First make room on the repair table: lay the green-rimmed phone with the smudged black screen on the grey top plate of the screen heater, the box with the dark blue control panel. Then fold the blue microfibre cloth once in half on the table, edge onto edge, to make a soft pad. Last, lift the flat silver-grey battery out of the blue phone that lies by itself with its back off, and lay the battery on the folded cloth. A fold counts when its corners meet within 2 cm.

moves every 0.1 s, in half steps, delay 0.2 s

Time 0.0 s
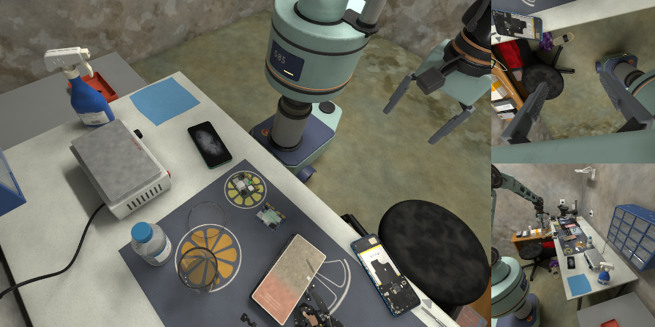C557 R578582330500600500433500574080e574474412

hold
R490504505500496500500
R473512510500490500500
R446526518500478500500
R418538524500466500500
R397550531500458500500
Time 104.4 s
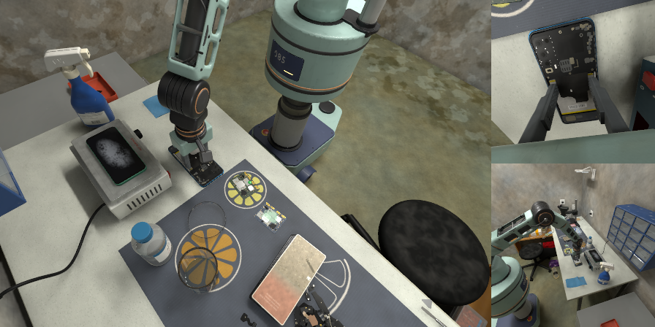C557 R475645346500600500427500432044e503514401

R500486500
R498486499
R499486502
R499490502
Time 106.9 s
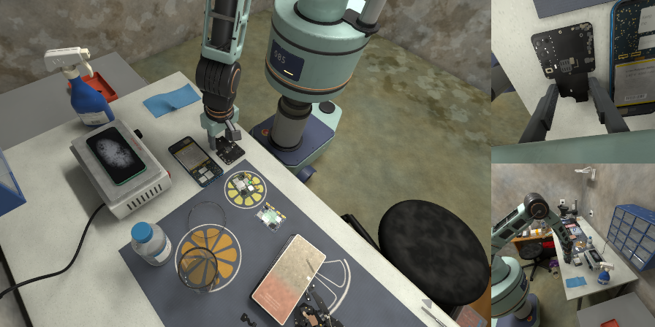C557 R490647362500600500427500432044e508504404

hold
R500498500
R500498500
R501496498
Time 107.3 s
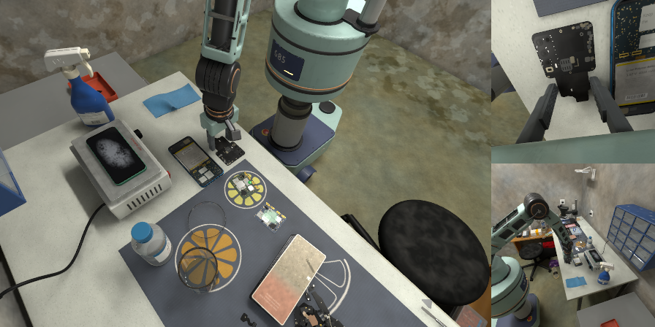C557 R490647362500600500427500432048e508504404

hold
hold
hold
R499498502
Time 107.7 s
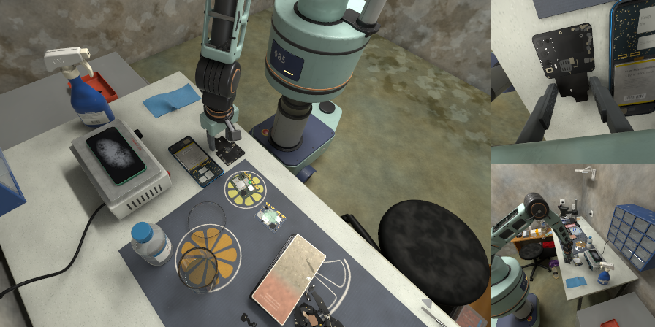C557 R490646362500600500427500432048e508503404

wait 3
R500494500
R499490502
R500482500
R500476500500502500503
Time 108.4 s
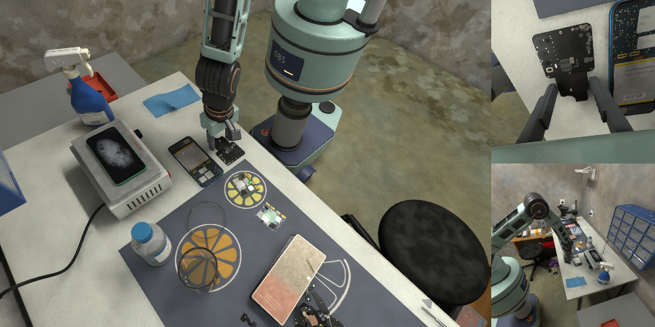C557 R490646362500600500427500432048e508503404

R497470497500510500500e513480506
R491468495500522500507e515482505
R479474487500542500500e514490496
R470486482500560500505
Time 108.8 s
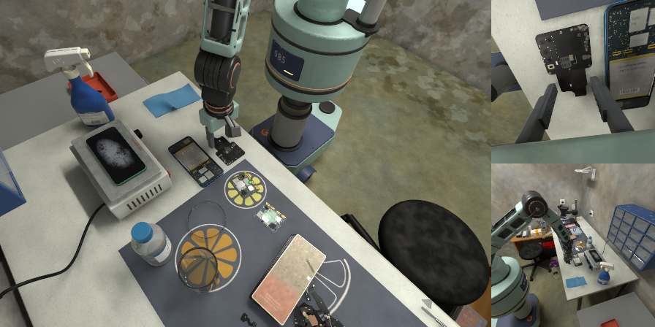C557 R489642362500600500425500434054e510500406

R462494475500572500500
R462496475500578500505
R461494472499580502500
R461494472499580502505
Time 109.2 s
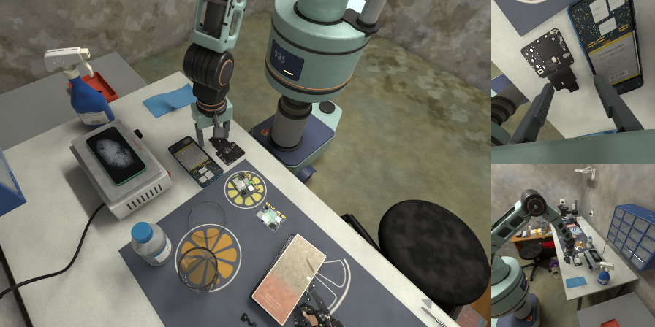C557 R484639358500600500406500465063e512501403

R459496472501580503500
R458496475500580500505
R458494475500580500500
R458496473499580502504
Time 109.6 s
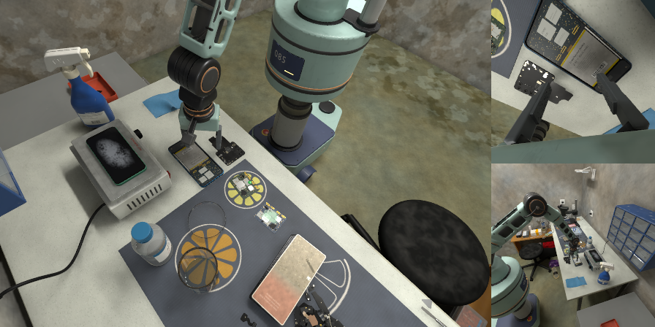C557 R477639353499600501401499514073e514505398

R460496474499576502500
R466498474499570502500
R477508482500552500500
R487518489500532500500
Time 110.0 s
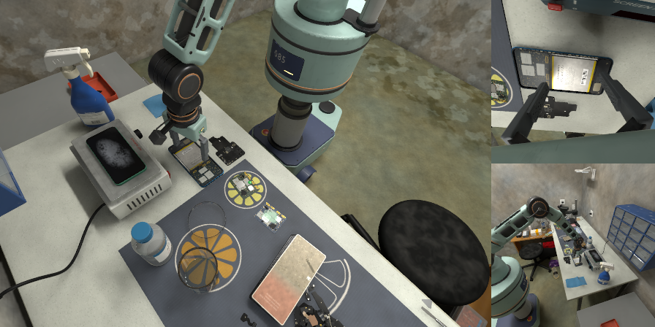C557 R470638349499600501419499558079e515509394

R495518496
hold
hold
hold
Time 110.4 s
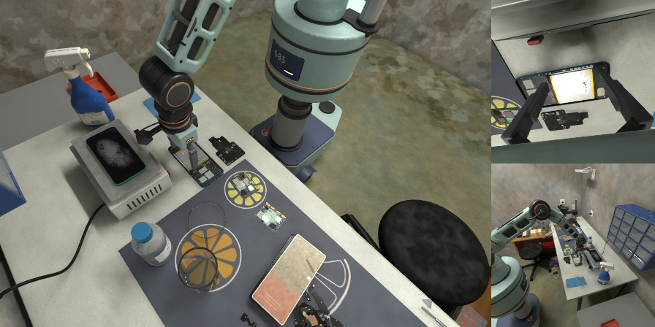C557 R467640347499600501431499573079e515513392

R500504500
R501510498
R501512498
R500512500500502500500
R500508500
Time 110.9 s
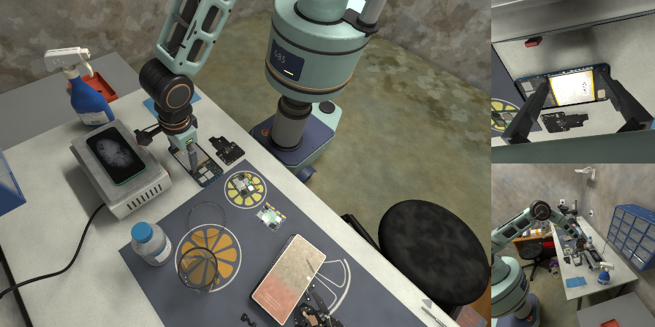C557 R467642347499600501431499573079e515514392

R500508500
R500508500
R500510500
R500512500
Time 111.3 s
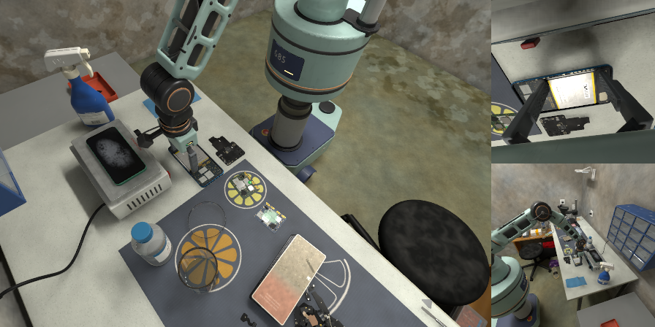C557 R467643347499600501432499573078e515515391

hold
hold
R502512501
hold
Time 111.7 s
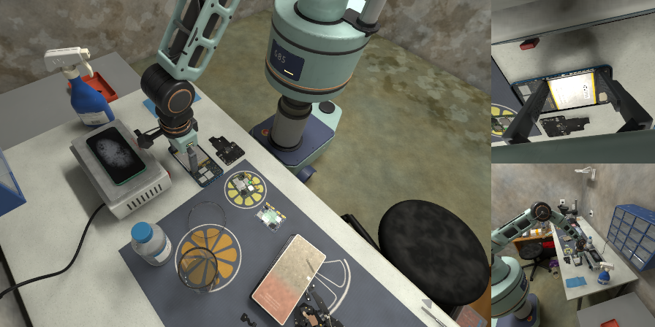C557 R467643347498600502432497574077e515515391

R501512503
R502512501
hold
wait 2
R499514502
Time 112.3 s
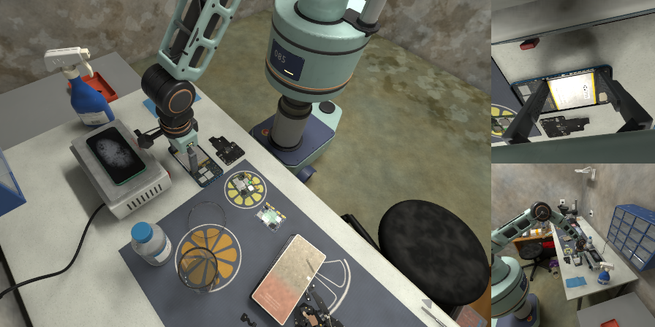C557 R467643347498600502432497573077e516515391

hold
R499516502497498497494
hold
hold
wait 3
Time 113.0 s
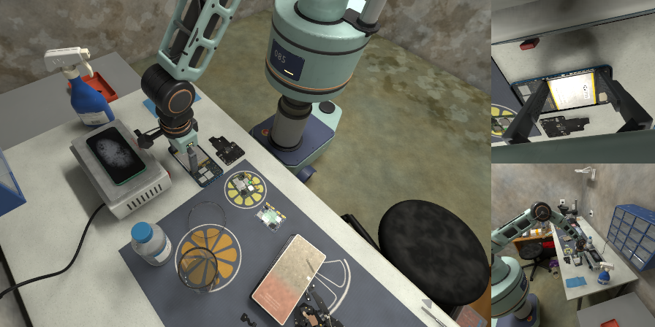C557 R467643347498600502432498573073e515515391

R499514502497500497500
hold
hold
hold
hold
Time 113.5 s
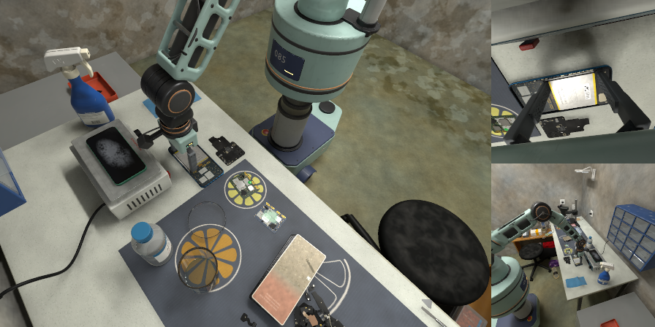C557 R467643347499600501432498573073e515515391

R499514504
hold
hold
R499514504497500497496
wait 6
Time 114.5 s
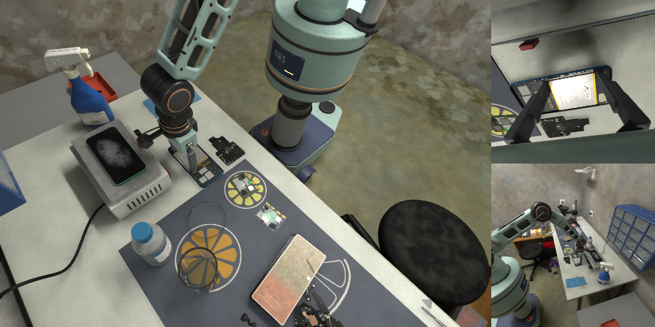C557 R467643347499600501432499573073e515515391

hold
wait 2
R499512504497500497500
R499510504496500494500
R499510504494500494500
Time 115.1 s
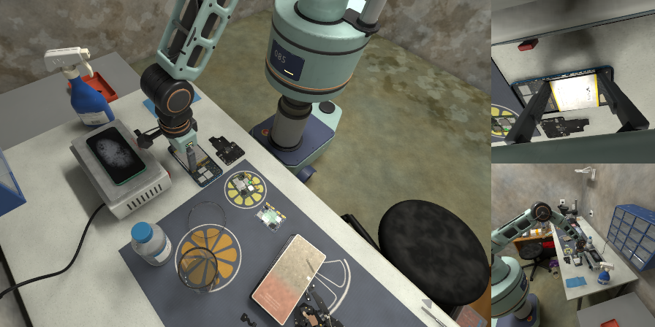C557 R466644347499600501432499573070e514515391

R499510504492500493500
R499508504490500492500
R499508504491500491500
R501506504489498488500
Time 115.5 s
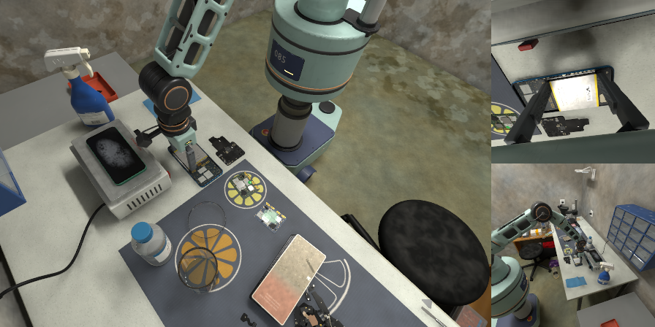C557 R466643347501600498432502573070e512514394

R501506504489498488500
R501506504487500487500
R499506504488500485500
R499506502487504487500
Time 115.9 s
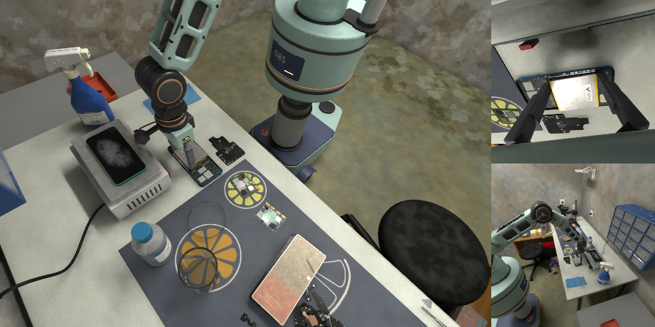C557 R466642347507599491432511573070e507513398

R497508501492508491500
R496508499495514496500
R497510497499518497500
R497510497499522497500
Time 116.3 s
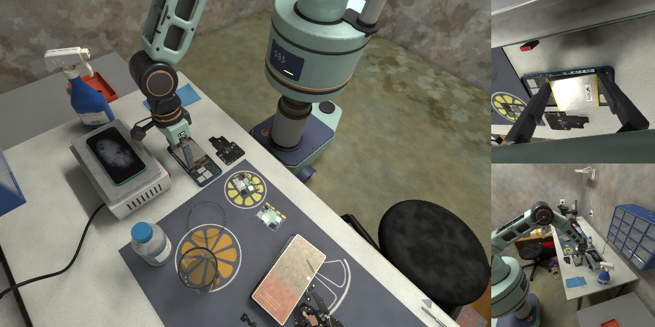C557 R466642347511598486435518574070e503513401

R495510496499524497500
R495512496501520498500
R498514499506512502500
R500514500509506505500
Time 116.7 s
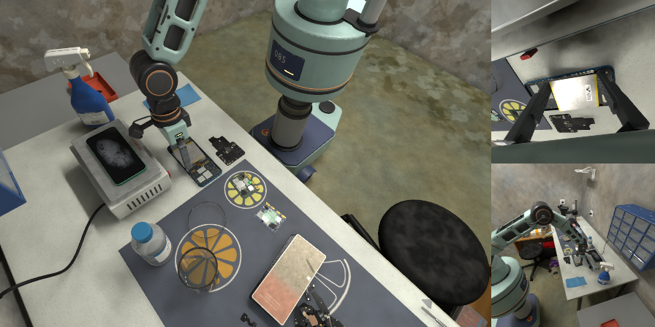C557 R465642346509598485444518581070e505513400

R502516501513502506500
R502516501511500506500
R502514501509500505500
hold
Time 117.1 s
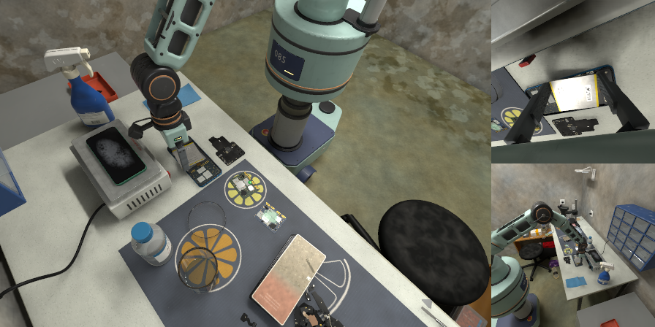C557 R464642346505599491447510584070e509515395

hold
R502510501
hold
hold
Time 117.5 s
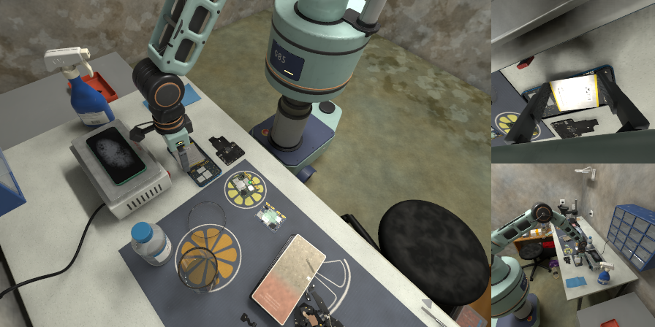C557 R464643346503600495447506585070e511515394

R502508501499500497493
hold
R502506501
R502502501498500499504
R502490501
R501476504498496499500
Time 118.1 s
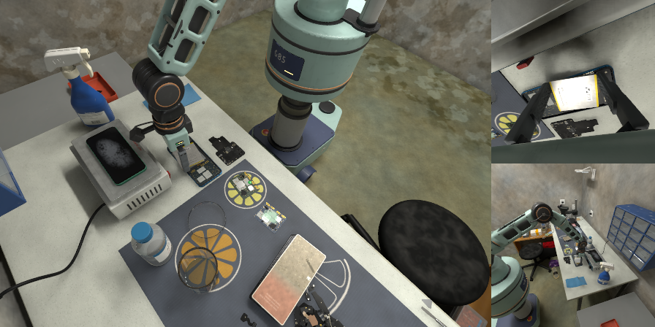C557 R464643346503600495447506584070e511515394

R497456522504482501500
R490444543509466505500
R486450563510446508500
R483464577506434506500
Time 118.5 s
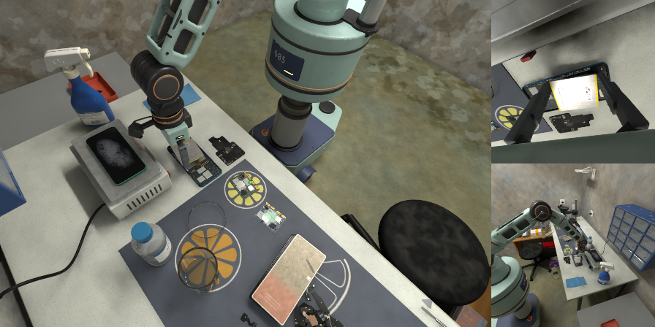C557 R464636350502600498436503577070e512510396

R481480584503424503500e477460549
R481492584502422501500e470468553
R484500581502422501500e465474556
R484500581502422501500
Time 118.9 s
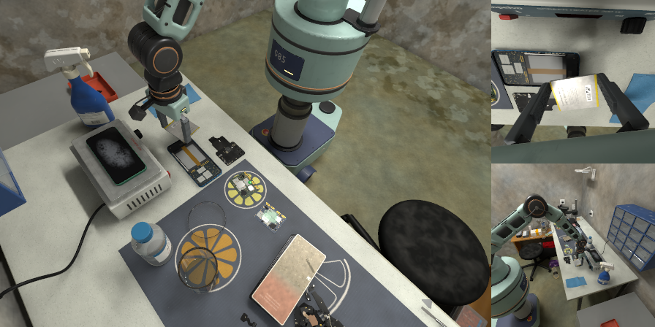C557 R460632363500600500412500547070e509502405

R483500583502422501500
R481500582503422499500
R482500585503422499500
R481500584501422498500
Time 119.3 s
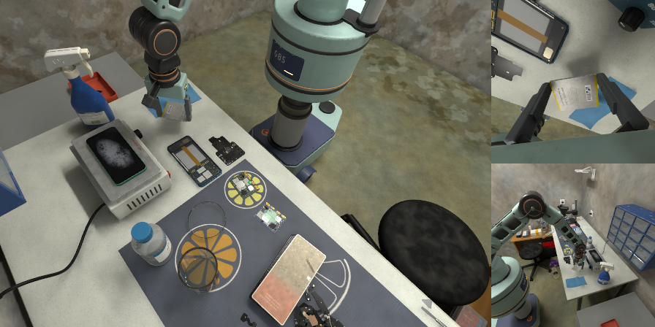C557 R457633377499600501400499500070e502498415

R483508583500426500500
R483518577500432500500
R488522561502444501500
R491520541502460501500
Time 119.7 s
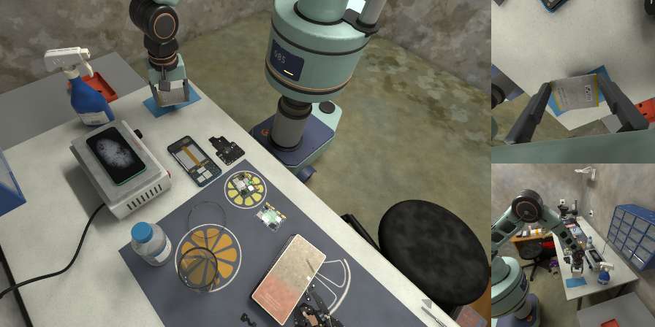C557 R454635393499600501412500452070e495496427

R497514522500478500500
hold
R499500504500498500500
hold
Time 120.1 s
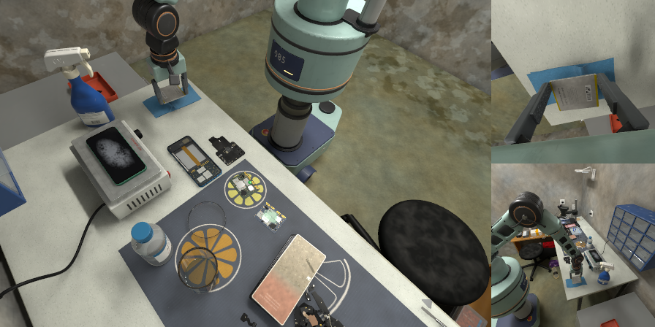C557 R453637397499600501420500440070e492498431

hold
R500510500
R500520500
R500530500
R500530500
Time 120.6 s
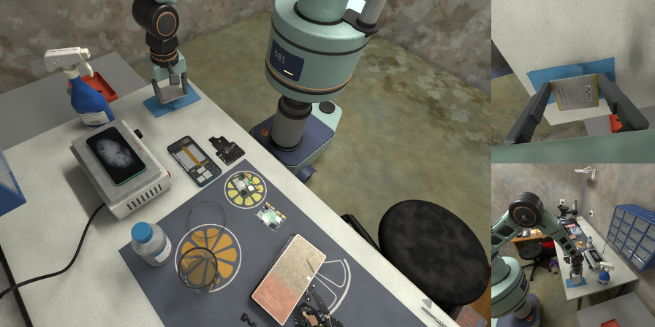C557 R453638397499600501420500440070e491499431

R502526501
R502518501
R500510500
R499504502
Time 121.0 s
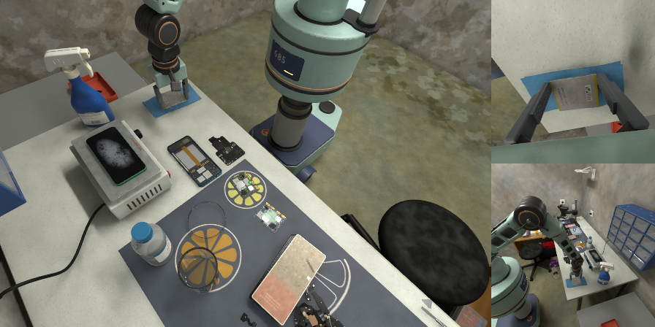C557 R453643397499600501420500440070e490502429

hold
R499498502500500500510
R500498500500500500506
hold
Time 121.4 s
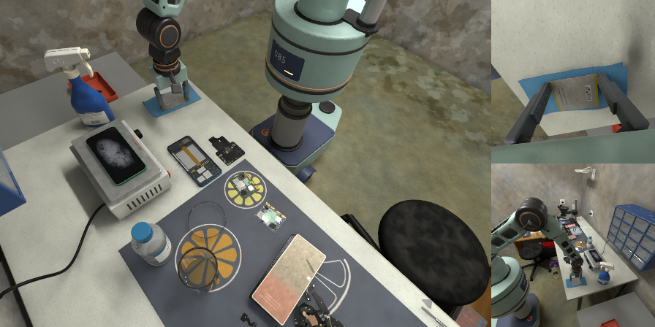C557 R453644397499600501420500440070e489502429

R503498499
hold
hold
R500498500
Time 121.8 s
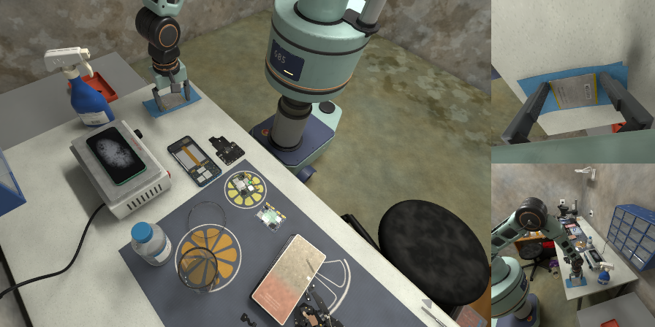C557 R453644397499600501420500440076e489502429

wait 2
R503484497
R511468491500498500500
R530456474500496500500
R551456454500496500492
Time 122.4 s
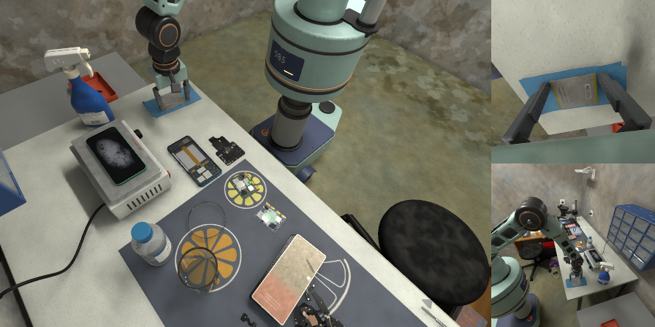C557 R454640396499600501420500440076e490501429

R571470433498494499500
R583486422498494499485
R587500417499492497500
R589506416501492498478
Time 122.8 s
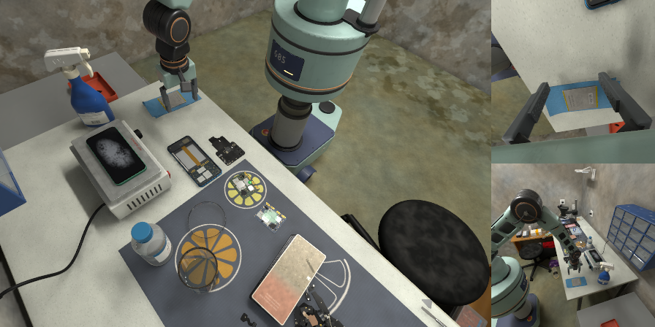C557 R464636386499600500422500437076e498496424

R589508416500492500500
R588510420500494500500
R577518427498494499500
R564526439498494499500
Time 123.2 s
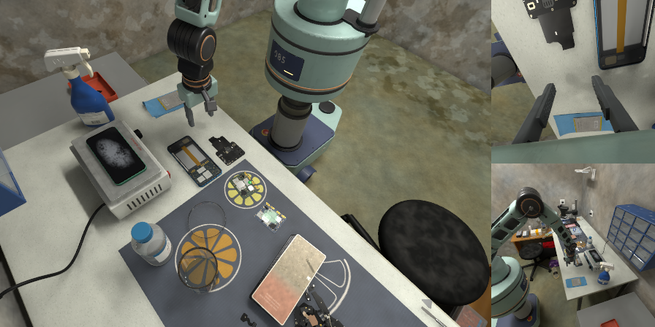C557 R480637371499600501425500434054e505496414

R547530454
R534526467500496500497
R520516484
R509508492
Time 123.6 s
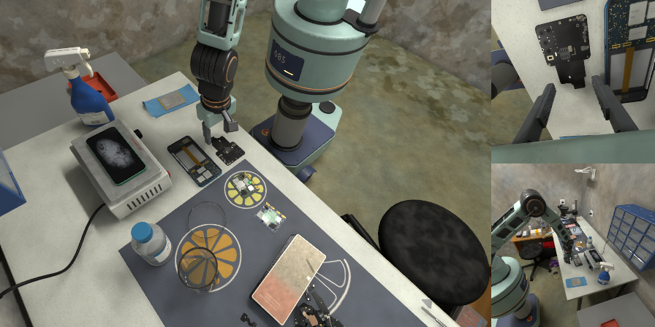C557 R489642362500600500427500432054e510500406

hold
hold
hold
hold
hold
